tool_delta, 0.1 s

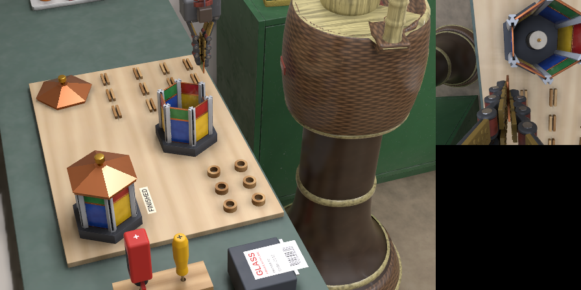R -44 1005 1531, 0 100 1, -95 0 -30, 2. Base. Camera 2111, 0 65 76, 100 0 0

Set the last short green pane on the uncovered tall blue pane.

R542506495500501500498 B500500500
